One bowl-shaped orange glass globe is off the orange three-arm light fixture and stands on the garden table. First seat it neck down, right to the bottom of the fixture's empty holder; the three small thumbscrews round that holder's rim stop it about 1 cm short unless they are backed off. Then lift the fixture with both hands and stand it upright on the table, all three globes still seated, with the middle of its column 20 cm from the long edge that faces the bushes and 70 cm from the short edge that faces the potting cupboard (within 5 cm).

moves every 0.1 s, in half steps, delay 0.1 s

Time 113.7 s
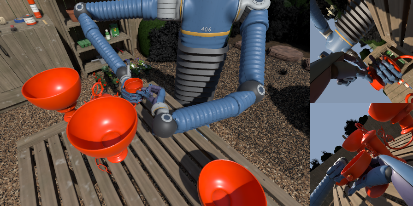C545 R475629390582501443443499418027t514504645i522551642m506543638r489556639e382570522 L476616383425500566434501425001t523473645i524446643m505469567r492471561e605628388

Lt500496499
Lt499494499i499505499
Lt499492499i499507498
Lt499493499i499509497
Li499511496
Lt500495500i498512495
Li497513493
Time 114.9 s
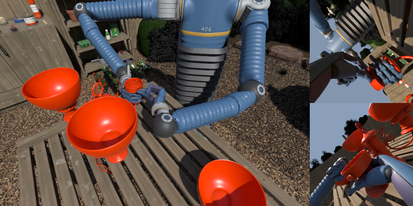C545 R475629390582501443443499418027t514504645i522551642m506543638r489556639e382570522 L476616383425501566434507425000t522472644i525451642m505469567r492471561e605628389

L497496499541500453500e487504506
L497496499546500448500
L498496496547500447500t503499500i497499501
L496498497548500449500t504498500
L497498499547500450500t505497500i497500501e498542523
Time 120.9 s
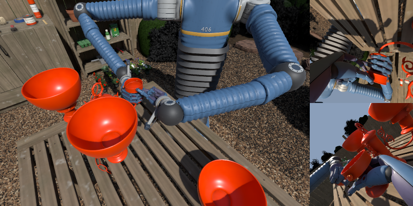C545 R475629390583500444444499417027t515504645i522551642m506543638r489556639e382570522 L477617384427492568451436440009t523478645i524439643m505469567r492471561e621596374

hold
L504498500486500516500
L506500499470498533500
L506500499453498553500
L504502500440500568500
L503504501433500576500
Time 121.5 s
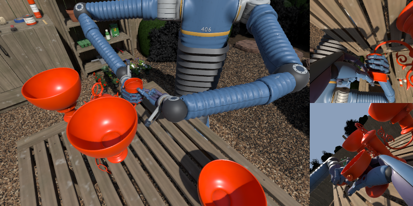C545 R475629390583500444444499417027t515504645i522551642m506543638r489556639e382570522 L478617384429489570473413460008t523478645i523439643m505469567r492471561e629600374

L502504499431500577500e551552513
L502502499431500577500
L499502498433500576500
L499504498434498578500e533588535
L499502498434498578500
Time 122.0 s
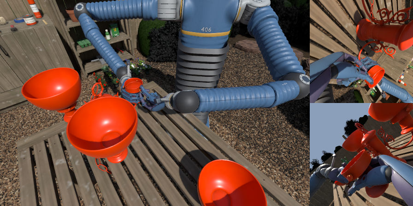C545 R475629390583500444444499417027t515504645i522551642m506543638r489556639e382571522 L478619384438489578539410518008t523478645i523439643m505469567r492471561e641617380

L498500496434498578500
L496500497434498578500
L495498498435498575500
L496498497438500573500e448628589
L497496499440500572500
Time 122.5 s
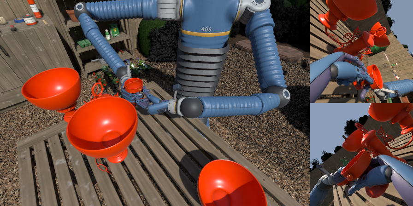C545 R475629390582500443443499418027t515504645i522551642m506543638r489556639e382570522 L477620383443499582580478556008t523478645i523439643m505469567r492471561e637648397

L497494499440500572500
L496494500440500572500
L497492499438502573500
L498492501438502573500e403530553
L501490502439500571500e439492504
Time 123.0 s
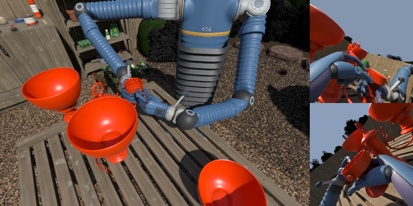C545 R475629390583500444444499417027t515504645i522551642m506543638r489556639e382570521 L476620382441508581568558544008t523478645i523439643m505469567r492471561e613668419

L501490502439500571500e464464469
L503488501437502572500e472446449
L501490502436502572500e473432437
L504490503435500575500e478420428
L504488503431500577500e481406422
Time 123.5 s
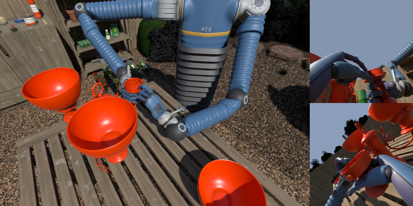C545 R475629390582500443443499418027t515504645i522551642m506543638r489556639e382570522 L475618381435512575515599497008t523478645i523439643m505469567r492471561e608654407

L504490504431500577500e483398421
L505490506431502577500e480398429
L507492505430502575500e476412447
L508494507428500576500e478426460
L506494508429500578500e482446473
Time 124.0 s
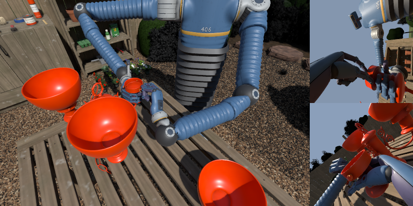C545 R475629390583500444444499417027t515504645i522551642m506543638r489556639e382570522 L476617382427508568453566442008t523478645i523439643m505469567r492471561e605633391

L506496508434502573500e485462483
L505498506446502558500e491480491
L504496504461500542500e496488496
L504496503479500521500
L504496503492500506500
